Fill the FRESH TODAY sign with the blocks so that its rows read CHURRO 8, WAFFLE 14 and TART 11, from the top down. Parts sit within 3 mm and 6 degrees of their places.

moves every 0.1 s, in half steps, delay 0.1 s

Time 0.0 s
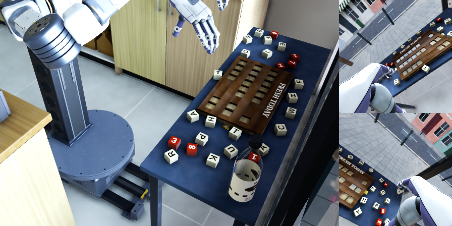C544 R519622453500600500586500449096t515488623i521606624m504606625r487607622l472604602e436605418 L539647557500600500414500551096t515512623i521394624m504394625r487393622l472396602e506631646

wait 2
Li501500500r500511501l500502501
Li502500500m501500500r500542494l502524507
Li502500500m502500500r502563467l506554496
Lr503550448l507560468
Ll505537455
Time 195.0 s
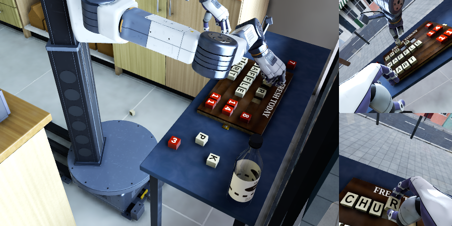C544 R594688496510595529582509443026t515526624i523566625m507567625r490542556l478542551e529618426 L546674547500600500414500551042t514482624i523425625m507425625r490460566l479461560e514617643

Rt501512497i500494498 L495498505
Rt501511497m500495498 L500500502
Rt501510498
Rt501511498
Rt501514496i499493498m500494498
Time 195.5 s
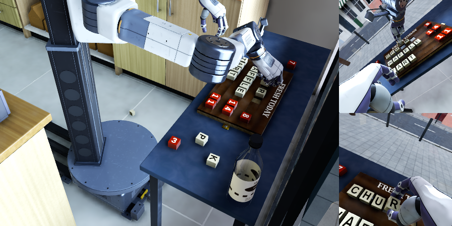C544 R592689496507595531586510450026t515526624i524566625m506567625r490543556l478542551e527618424 L544673549500600500414500551042t514482624i523425625m507425625r490460566l479461560e512616644

R500506502t501515496
R500510502498500502500i499494499
R500512502i499493499
R500512500498500502500
R500512502
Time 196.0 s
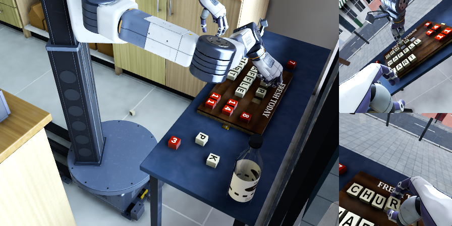C544 R592690497507595530586510449026t515526624i524567625m507567625r490543556l478542551e528619425 L544673549500600500414500551042t514482624i523425625m507425625r490460566l479461560e512616644

R500512502498500502500
R500512502t502513497
R500514500498500500500t502512497i499494498m499495498
R500514500498500500500
R500512500t501511497
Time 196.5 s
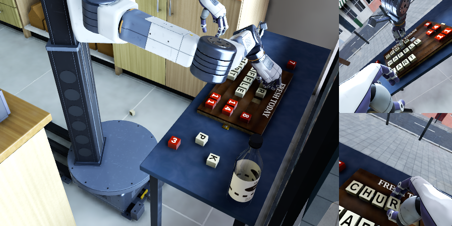C544 R592693497506596529586510449026t515526624i524566626m506567625r490543556l478542551e528620426 L544673549500600500414500551042t514482624i523425625m507425625r490460566l479461560e512616644

R500508496t501513497
R501504492t501515496i499493498m500494498
R501502494492500497500t501516496i499492498
R500502502482500496500m500493498
R499506508480500496500
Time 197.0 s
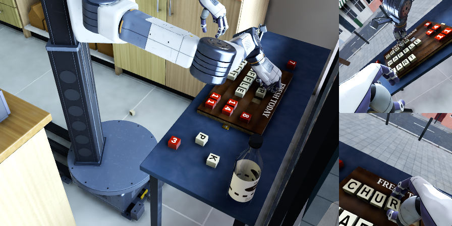C544 R592695496506596527586509449026t515526624i524566625m506567625r490543556l478542551e529621426 L544673549500600500414500551042t514482624i523425625m507425625r490460566l479461560e512616644

R499510508484502496500
R499508506490500497500
R498504504494500497500
hold
hold
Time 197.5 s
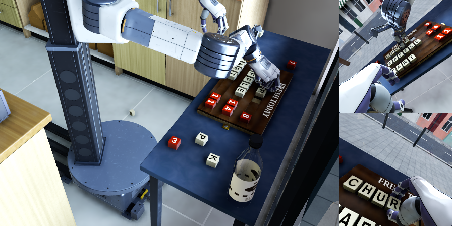C544 R592696497509598515586500449026t515526624i524566625m506567625r490543556l478542551e531621432 L544673549500600500414500551042t514482624i523425625m507425625r490460566l479461560e512616644

R500502500
Rt501511498i499495499m500495499
Rt500504500i500498500m500498500
Rt500499500i500501500m500501500
Rt500497500i500503500m500503500
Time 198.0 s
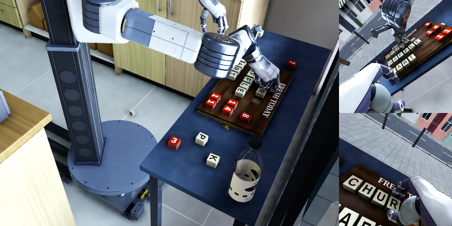C544 R592696497510598515586499448027t515525625i524567626m506567625r490543556l478542551e531621432 L544673549500600500414500551042t514482624i523425625m507425625r490460566l479461560e512616644

Rt500496500i500505500m500506500
Rt500493500i500508500m500509501r500499502l500499503
Rt500496500i500506500m500510501r500498506
Rm500509501r500499504l501498506
Rl500499503
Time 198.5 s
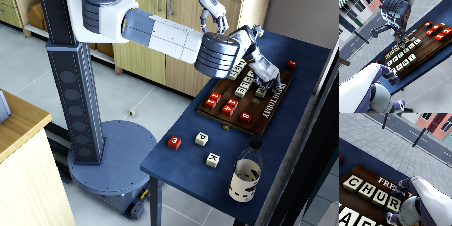C544 R592697497510598515586500448042t515518625i524575625m506575625r490541560l478541553e531621432 L544673549500600500414500551042t514482624i523425625m507425625r490460566l479461560e512616644

Rr500500502
Rl500500502
R502492500r500500502
R500482500m500502501r500500502
R498464498m500499501r500500502l501500502
R493456495m500497500r500500502
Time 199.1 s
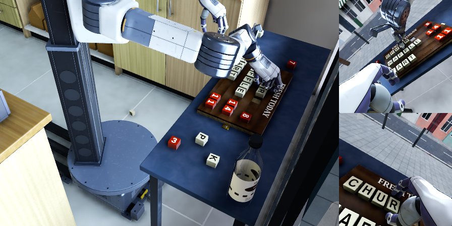C544 R592695497510598515586500448044t515518625i524575625m506579626r490541563l478540558e531620432 L544673549500600500414500551042t514482624i523425625m507425625r490460566l479461560e512616644

R479452489498498502500m500497500
R464458481496496503500m500498499r500499501
R443464471496494503500r500499501
R428470461493494505500
R419472456491494505500
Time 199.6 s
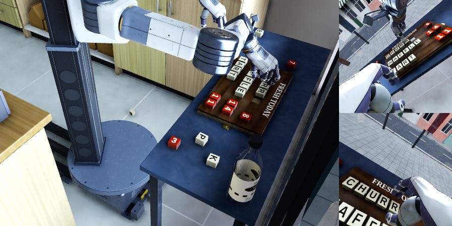C544 R585685493508599513587500450043t515518625i524575625m506576625r490540566l479539559e528614425 L544673549500600500414500551042t514482624i523425625m507425625r490460566l479461560e512616644

R415474453491492505500
R415474453491492505500
R413474453491492507500
R415472453491492505500
R415474455491492505500
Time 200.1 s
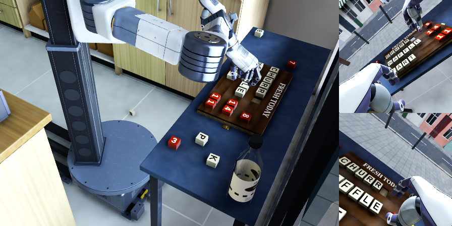C544 R564678482504600507590500456043t515518625i524575625m506576625r490540566l479539559e519608412 L544673549500600500414500551042t514482624i523425625m507425625r490460566l479461560e512616644

R426476460491494505500
R438480466493494505500e463482471
R457486476496496503500
R475492487498498502500
R491498495
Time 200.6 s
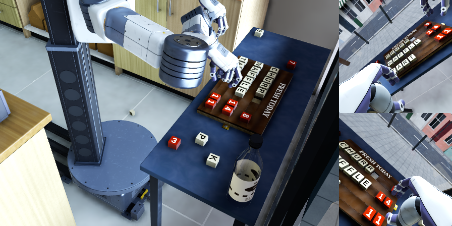C544 R546672473500600501592500461043t515518625i524575625m506576625r490540566l479539559e508605402 L544673549500600500414500551042t514482624i523425625m507425625r490460566l479461560e512616644

R498500498
hold
hold
R500500500 B498501501
B492505505
B482510511
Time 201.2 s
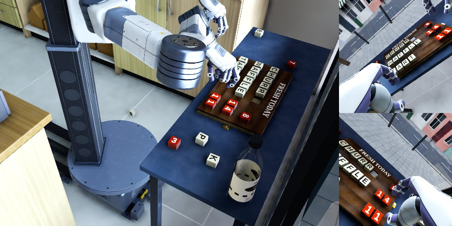C544 R545672472500600500592500461043t515518625i524575625m506576625r490540566l479539559e507604401 L544673549500600500414500551042t514482624i523425625m507425625r490460566l479461560e512616645

R498498504498500500500 L496498503500500500500 B472516518
B463521524
R496496503 L496498503 B456527529
B450532533
B446536536
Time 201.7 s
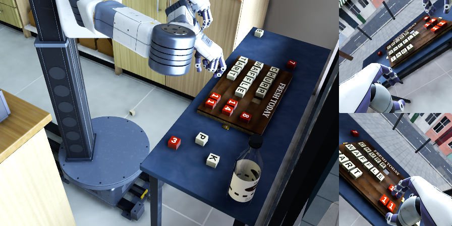C544 R533672487500600500594500467043t515518625i524575625m506576625r490540566l479539559e501604415 L528673564499600500411499546042t514482624i523425625m507425625r490460566l479461560e489616658

B443539538
B443542539
B444544539
B446545539
B450544537
